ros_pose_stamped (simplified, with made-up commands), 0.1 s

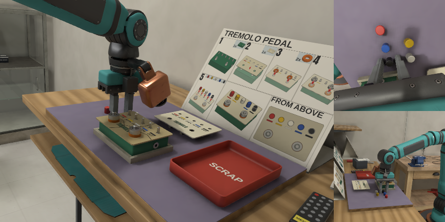R 638 265 32, 0 0 -100, 99 15 0, 28. Camera 354 -377 312, 52 78 -34, 85 -52 11
pose: {position: {x: 0.6384, y: 0.2647, z: 0.0320}, orientation: {x: -0.653, y: -0.757, z: 0.002, w: 0.001}}
gripper: {position: 0.0280}

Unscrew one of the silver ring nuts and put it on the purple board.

pose: {position: {x: 0.6383, y: 0.2641, z: 0.0410}, orientation: {x: -0.653, y: -0.757, z: 0.002, w: 0.001}}
